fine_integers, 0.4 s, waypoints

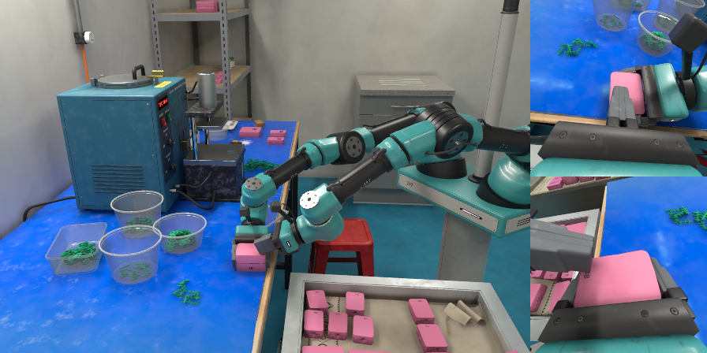R 915 50 26, 43 80 -42, 88 -47 1, 81. L 894 72 78, 76 -49 -43, -54 -84 0, 0. Camera 1346 1050 710, -40 -84 -37, -90 44 -2
91503,4969,2639,-19358,-11719,-12509,8101,89433,7158,7817,23304,-6844,14714,0

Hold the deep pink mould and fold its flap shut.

90978,3880,2839,-19440,-11728,-12446,7998,89418,7070,7403,23353,-6847,14639,0
